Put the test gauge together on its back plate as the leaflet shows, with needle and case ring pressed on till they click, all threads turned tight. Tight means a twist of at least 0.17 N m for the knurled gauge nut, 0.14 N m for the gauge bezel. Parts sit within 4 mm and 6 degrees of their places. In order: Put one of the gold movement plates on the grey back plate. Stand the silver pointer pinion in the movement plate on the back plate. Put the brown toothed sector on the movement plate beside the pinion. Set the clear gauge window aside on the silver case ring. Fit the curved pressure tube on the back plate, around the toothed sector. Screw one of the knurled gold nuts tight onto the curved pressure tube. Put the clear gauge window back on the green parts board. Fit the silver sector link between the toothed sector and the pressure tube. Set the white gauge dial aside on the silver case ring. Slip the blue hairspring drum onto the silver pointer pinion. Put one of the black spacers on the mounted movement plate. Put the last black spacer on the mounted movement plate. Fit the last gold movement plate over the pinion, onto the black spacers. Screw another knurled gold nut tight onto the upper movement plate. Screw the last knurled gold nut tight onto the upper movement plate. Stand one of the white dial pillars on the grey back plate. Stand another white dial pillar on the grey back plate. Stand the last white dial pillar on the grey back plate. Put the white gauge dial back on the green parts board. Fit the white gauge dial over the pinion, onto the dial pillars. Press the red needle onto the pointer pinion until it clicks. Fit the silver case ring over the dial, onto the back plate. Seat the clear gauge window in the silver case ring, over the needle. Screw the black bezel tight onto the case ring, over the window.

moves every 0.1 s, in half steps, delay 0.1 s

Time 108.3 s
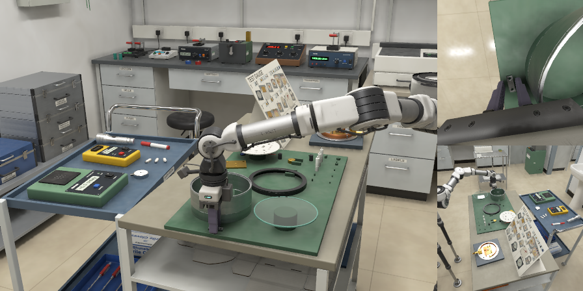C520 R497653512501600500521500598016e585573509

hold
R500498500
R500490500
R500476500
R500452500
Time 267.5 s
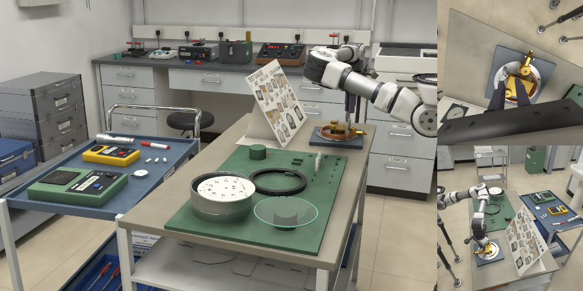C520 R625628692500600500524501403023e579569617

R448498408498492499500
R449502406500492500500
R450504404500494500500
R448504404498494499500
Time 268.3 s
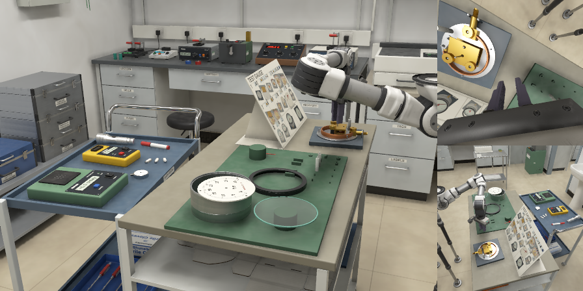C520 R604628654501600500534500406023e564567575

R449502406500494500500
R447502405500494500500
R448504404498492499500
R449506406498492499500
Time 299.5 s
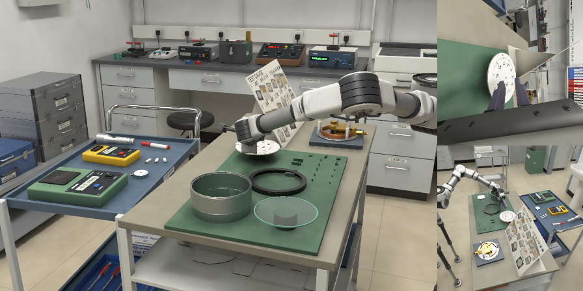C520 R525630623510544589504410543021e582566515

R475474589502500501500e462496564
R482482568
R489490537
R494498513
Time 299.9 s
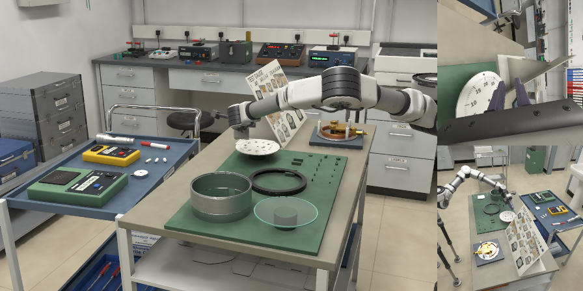C520 R520625640510543590504410543021e574565528

hold
hold
hold
B493503500
B482508500
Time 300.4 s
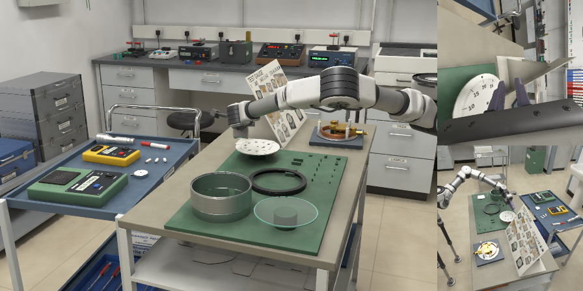C520 R520625641510543590504410543021e573565530

B469514500
B458519500
B449523500
B443526500
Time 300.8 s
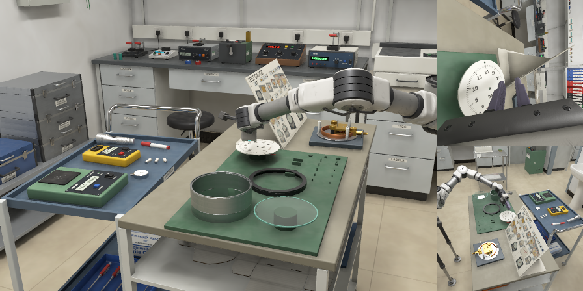C520 R529626633510543590504410543021e582565521

B441527500
B442526500
R500500500 B447523500
B454520500
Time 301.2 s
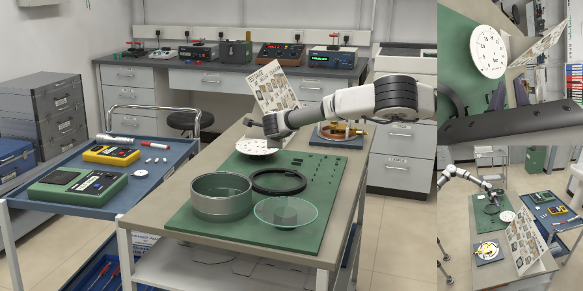C520 R547625614510543590504410543021e601565502

B464516500
B477511500
B490505500
hold
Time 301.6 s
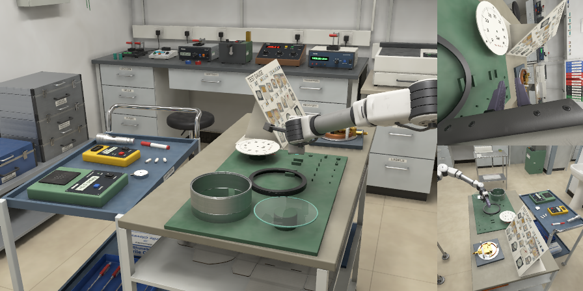C520 R560625601510543590504410543021e613565490

hold
hold
hold
hold
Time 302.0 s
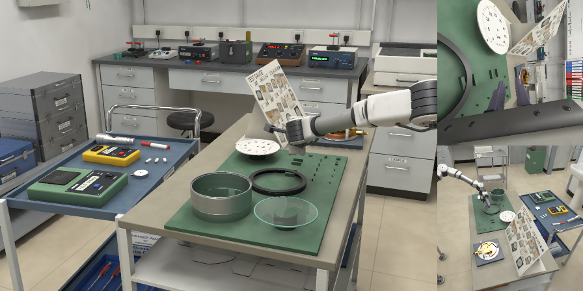C520 R560625602510543590504410543021e613565490

hold
R500482500
R500466500e507490494
R502456501e508490491
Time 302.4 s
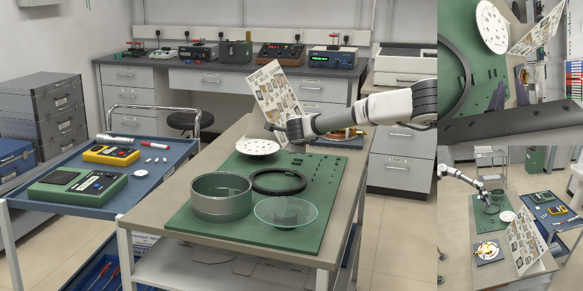C520 R560623601510543590504410543021e614564490

R502460501e507496490
R500474500e505498493
hold
hold
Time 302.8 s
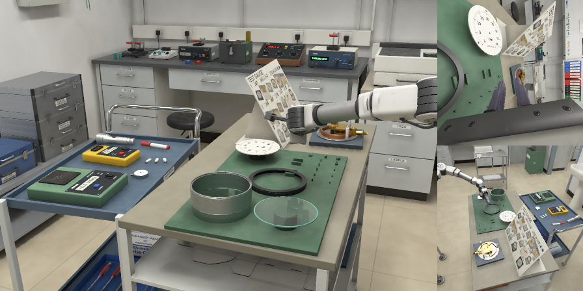C520 R560616601510543590504410543021e615563488

hold
R499502502
R498506506498496499500
R493514512498490499500
R488522523496484498500
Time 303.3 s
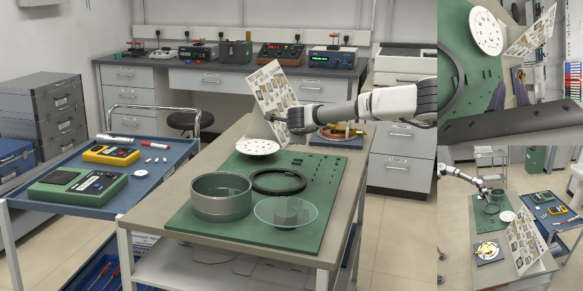C520 R560617602508544590503410543021e615563488

R483530530496478498500e491506511
R478534536496472500500e490508513
R475540537496466500500e489508515
R473542537496462500500e489504521
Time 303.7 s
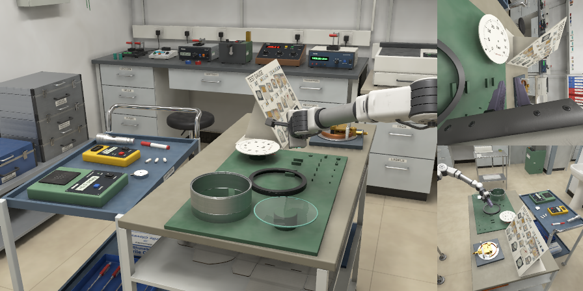C520 R556624608494546589495411546021e613564491

R475540533497458501500e488504523
R477536529499458502500
R481530524503458503500
R484526517505460504500
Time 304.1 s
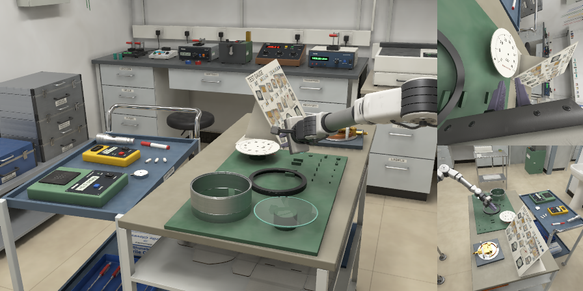C520 R551631615468547583483412543021e611565495

R489520511507462505500e491506522
R491514507507466505500
R496508505507470505500
R497506501505476504500e493502517
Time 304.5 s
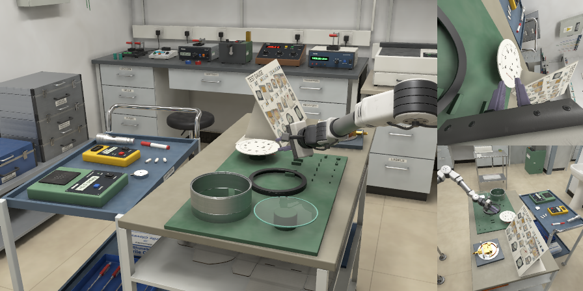C520 R549635617447542574476409534021e609567500

R500502500505482504500
R500500500503488503500e498496510
hold
hold
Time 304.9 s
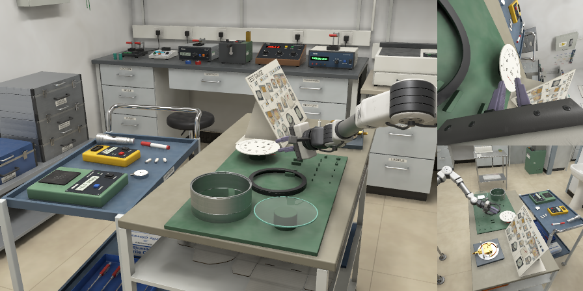C520 R548636617437538568475408528021e608567502

hold
R500512500502500501500
R500522500
R500518500
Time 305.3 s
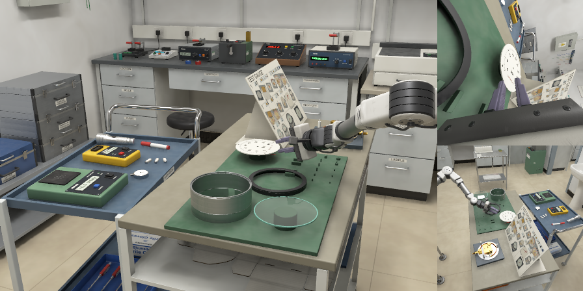C520 R548636617437538568475407528021e607568503

R500506500
hold
hold
hold
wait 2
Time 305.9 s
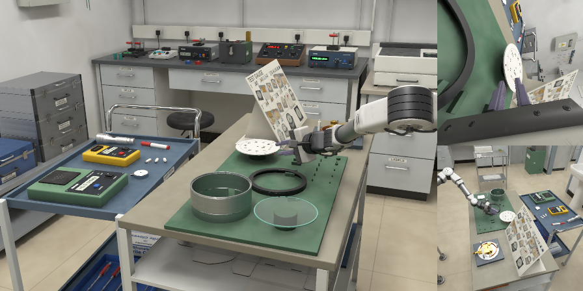C520 R548639617437537568475407528021e607571502

R489514511
R479526524
R474528530
R473518528498500499500
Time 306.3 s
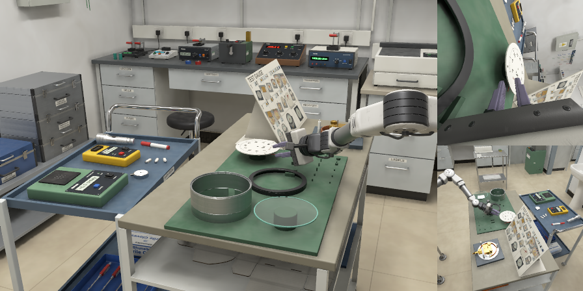C520 R546642620437537568475407528021e605574504

R480510522
R487506516
R492500508
R497492503
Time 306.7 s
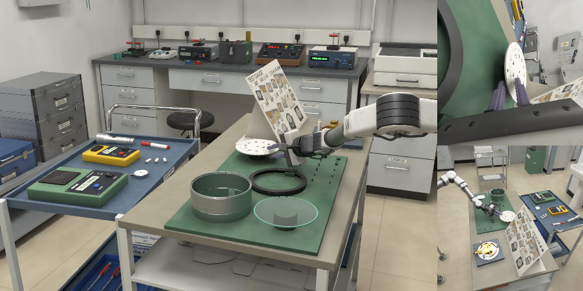C520 R542644625437538568475408529021e603576510

R499484502
R498482504
R496480505e504480506
R496480505e504480506
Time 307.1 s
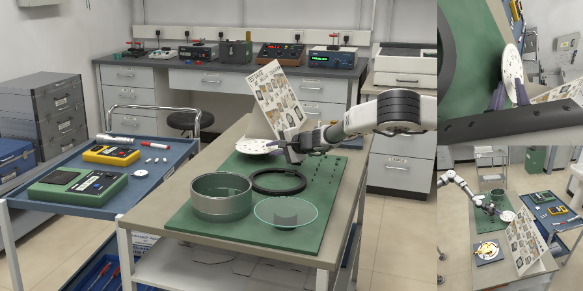C520 R541642625437538568474408528021e604574511

R498480504e504480506
R498480504e504480506
R498482504e503486503
R497482503e504486502
